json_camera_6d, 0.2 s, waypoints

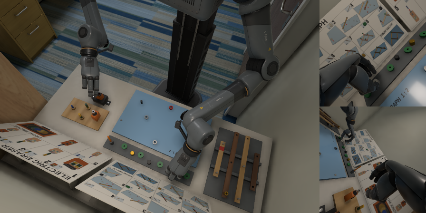R -277 -67 830, -20 80 56, 26 60 -76, 30, tips 17 23 123, 26 70 124, 6 70 124, -13 40 67. L 61 245 799, -2 47 88, 59 -71 40, 24, tips 17 -26 123, 25 -67 125, 6 -67 124, -13 -40 67. Base. Camera 1696, 3 -47 -88
{"right": {"position": [-0.277, -0.067, 0.830], "rotation": [0.944, 0.004, 0.331, 0.263, 0.597, -0.758], "gripper": 0.030, "thumb": [0.017, 0.023, 0.123], "index": [0.026, 0.070, 0.124], "middle": [0.006, 0.070, 0.124], "ring": [-0.013, 0.040, 0.067]}, "left": {"position": [0.061, 0.245, 0.799], "rotation": [-0.809, -0.526, 0.264, 0.588, -0.706, 0.395], "gripper": 0.024, "thumb": [0.017, -0.026, 0.123], "index": [0.025, -0.067, 0.125], "middle": [0.006, -0.067, 0.124], "ring": [-0.013, -0.040, 0.067]}, "base": [0.000, 0.000, 0.000]}

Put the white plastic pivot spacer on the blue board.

{"right": {"position": [-0.278, -0.067, 0.831], "rotation": [0.944, 0.004, 0.331, 0.263, 0.597, -0.758], "gripper": 0.031, "thumb": [0.017, 0.023, 0.123], "index": [0.026, 0.070, 0.124], "middle": [0.006, 0.071, 0.124], "ring": [-0.013, 0.040, 0.067]}, "left": {"position": [0.066, 0.248, 0.797], "rotation": [-0.809, -0.525, 0.264, 0.588, -0.706, 0.395], "gripper": 0.024, "thumb": [0.016, -0.027, 0.124], "index": [0.025, -0.067, 0.125], "middle": [0.006, -0.067, 0.125], "ring": [-0.013, -0.040, 0.067]}, "base": [0.000, 0.000, 0.000]}
